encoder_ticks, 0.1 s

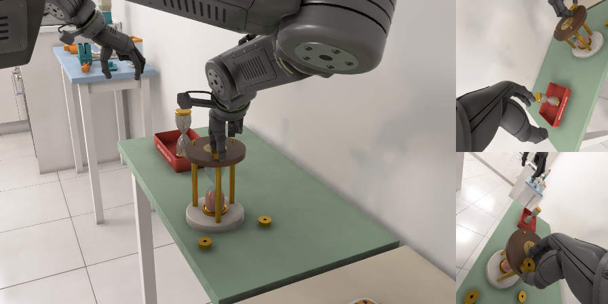R joints 72 58 -108 121 43 -33 31, 411 -135 173, 0 0 -100, 62 78 0, 20, tips 11 23 104, 21 56 105, 5 55 105, -9 36 47, -18 35 43. L joints 67 69 -93 133 30 -55 36, 437 208 245, 20 24 -95, -77 64 0, 50, tips 13 -7 105, 20 -71 106, 5 -70 105, -8 -34 56, -18 -32 50. Torso joints 931. Base. Camera -127 -685 533, 65 63 -42, 70 -71 1
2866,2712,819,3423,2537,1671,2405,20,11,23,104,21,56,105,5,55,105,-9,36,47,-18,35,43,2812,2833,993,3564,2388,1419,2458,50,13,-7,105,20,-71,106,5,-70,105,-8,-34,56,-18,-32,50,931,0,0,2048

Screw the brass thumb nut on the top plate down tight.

2864,2712,821,3422,2535,1670,2409,6,14,32,102,20,52,104,5,53,104,-9,35,47,-18,35,42,2812,2833,993,3562,2389,1420,2457,51,13,-8,105,20,-70,105,5,-70,105,-8,-34,56,-18,-32,50,931,0,0,2048
